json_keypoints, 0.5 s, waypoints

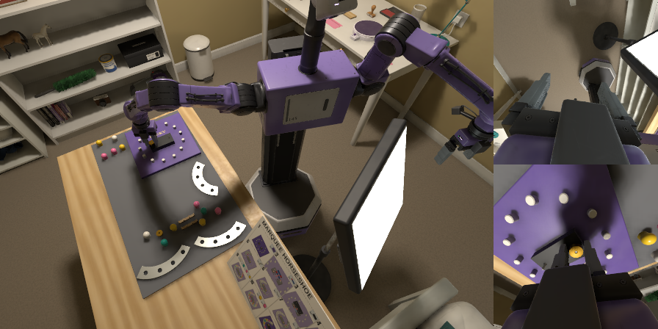R -55 -666 62, 1 0 -100, -8 -100 0, 32. L 438 390 306, 0 0 -100, 0 -100 0, 94. Base. Camera 834 -356 1060, -56 8 -83, 19 98 -3
{"right": {"points": [-55.8, -665.2, 181.8, -53.0, -639.5, 61.8, -57.2, -691.6, 61.9]}, "left": {"points": [438.5, 390.5, 426.3, 438.5, 333.5, 306.3, 438.5, 447.5, 306.3]}, "base": [0.0, 0.0, 0.000]}

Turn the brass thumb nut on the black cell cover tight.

{"right": {"points": [-56.0, -665.7, 181.6, -50.6, -646.5, 61.6, -60.5, -685.2, 61.6]}, "left": {"points": [438.4, 390.5, 426.4, 438.5, 333.4, 306.4, 438.5, 447.4, 306.4]}}
